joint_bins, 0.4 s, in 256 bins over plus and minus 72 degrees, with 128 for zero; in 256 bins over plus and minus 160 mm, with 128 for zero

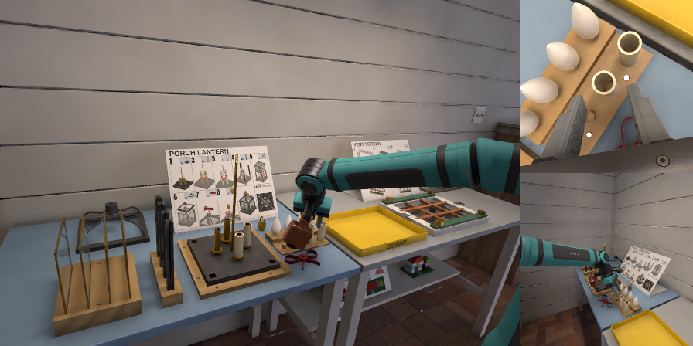R joints -8 -8 118 -32 62 -98, 607 -27 99, 25 -43 -87, -87 -49 0, 41. Base. Camera 78 728 555, 69 -65 -31, -67 -74 7

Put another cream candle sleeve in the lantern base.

131 131 131 127 121 128 95 128 128 128
